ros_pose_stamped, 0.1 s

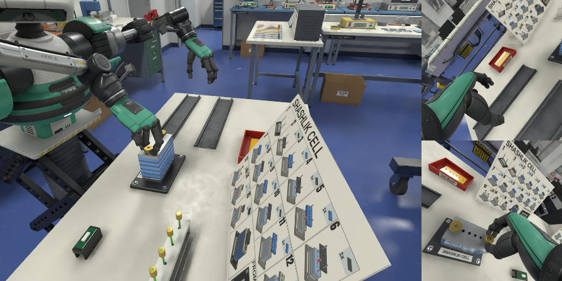R 428 -64 122, 0 1 -100, 100 -3 0, 17, tips 14 31 124, 24 62 125, 6 63 125, -10 42 56, -22 42 51. L 415 321 183, 0 0 -100, -98 21 0, 77, tips 15 -1 124, 24 -93 125, 7 -93 126, -10 -40 66, -22 -39 59. Base. Camera 777 -516 496, -30 78 -54, 93 36 0
right_pose: {position: {x: 0.4276, y: -0.0645, z: 0.1221}, orientation: {x: -0.716, y: -0.698, z: -0.002, w: 0.005}}
right_gripper: {position: 0.0166}
right_thumb: {thumb_x: 0.0143, thumb_y: 0.0307, thumb_z: 0.1243}
right_index: {index_x: 0.0242, index_y: 0.0616, index_z: 0.1249}
right_middle: {middle_x: 0.0060, middle_y: 0.0632, middle_z: 0.1253}
right_ring: {ring_x: -0.0098, ring_y: 0.0421, ring_z: 0.0561}
right_little: {little_x: -0.0219, little_y: 0.0417, little_z: 0.0513}
left_pose: {position: {x: 0.4148, y: 0.3215, z: 0.1826}, orientation: {x: 0.628, y: -0.778, z: 0.000, w: 0.002}}
left_gripper: {position: 0.0767}
left_thumb: {thumb_x: 0.0149, thumb_y: -0.0009, thumb_z: 0.1244}
left_index: {index_x: 0.0241, index_y: -0.0925, index_z: 0.1253}
left_middle: {middle_x: 0.0067, middle_y: -0.0926, middle_z: 0.1256}
left_ring: {ring_x: -0.0098, ring_y: -0.0405, ring_z: 0.0656}
left_little: {little_x: -0.0216, little_y: -0.0388, little_z: 0.0594}
base: {forward: 0.0000, left: 0.0000, turn_left: 0.000}

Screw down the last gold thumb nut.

right_pose: {position: {x: 0.4271, y: -0.0636, z: 0.1216}, orientation: {x: -0.859, y: -0.511, z: 0.001, w: 0.002}}
right_gripper: {position: 0.0020}
right_thumb: {thumb_x: 0.0163, thumb_y: 0.0398, thumb_z: 0.1219}
right_index: {index_x: 0.0229, index_y: 0.0558, index_z: 0.1231}
right_middle: {middle_x: 0.0058, middle_y: 0.0567, middle_z: 0.1231}
right_ring: {ring_x: -0.0099, ring_y: 0.0419, ring_z: 0.0564}
right_little: {little_x: -0.0212, little_y: 0.0408, little_z: 0.0520}
left_pose: {position: {x: 0.4146, y: 0.3216, z: 0.1824}, orientation: {x: 0.628, y: -0.778, z: 0.001, w: 0.003}}
left_gripper: {position: 0.0770}
left_thumb: {thumb_x: 0.0150, thumb_y: -0.0003, thumb_z: 0.1244}
left_index: {index_x: 0.0241, index_y: -0.0927, index_z: 0.1253}
left_middle: {middle_x: 0.0067, middle_y: -0.0928, middle_z: 0.1256}
left_ring: {ring_x: -0.0099, ring_y: -0.0408, ring_z: 0.0649}
left_little: {little_x: -0.0214, little_y: -0.0388, little_z: 0.0594}
base: {forward: 0.0001, left: -0.0001, turn_left: 0.000}
